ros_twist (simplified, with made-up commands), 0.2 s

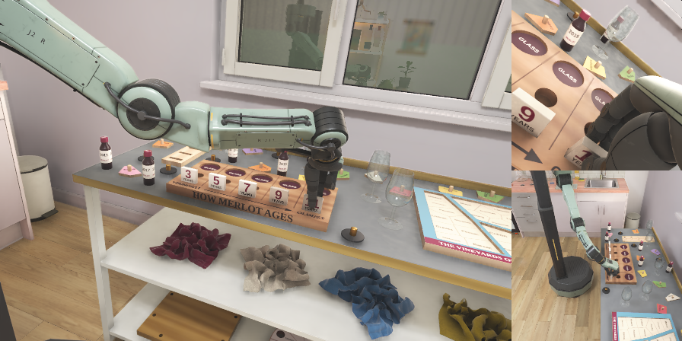R 245 -699 60, 4 -3 -100, 95 -32 5, 6, tips 19 42 148, 30 68 149, 8 67 149, -13 52 68. Base. Camera -503 -514 436, 92 -3 -38, 0 -100 8

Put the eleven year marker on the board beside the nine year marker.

twist: {linear: {x: 0.000, y: 0.000, z: 0.003}, angular: {x: 0.00, y: 0.00, z: 0.00}}
gripper: {position: 0.000}
thumb: {thumb_x: -0.005, thumb_y: -0.073, thumb_z: 0.030}
index: {index_x: 0.007, index_y: 0.032, index_z: 0.013}
middle: {middle_x: 0.004, middle_y: 0.032, middle_z: 0.020}
ring: {ring_x: 0.000, ring_y: 0.000, ring_z: 0.000}
cmd_vel: {linear: {x: 0.000, y: 0.000}, angular: {z: 0.00}}
